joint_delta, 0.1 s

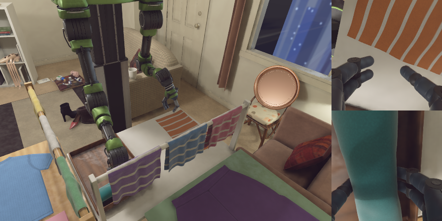R joints 8 26 56 -4 -107 -9, 593 -297 45, 25 0 -97, 97 1 25, 56, tips 0 -54 145, 12 19 147, -12 19 147. L joints -11 -27 135 -19 -72 -152, 348 203 183, 1 0 -100, 96 29 1, 40, tips 0 29 145, 12 -28 147, -12 -28 147. Torso joints 701. Base. Camera 1213 -531 1004, -63 50 -59, 60 80 5

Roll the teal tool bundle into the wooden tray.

R498542422499512507485t500517500i500487496m500488495 L500500500500500500501t500500501i500500500m500500500 B500500500
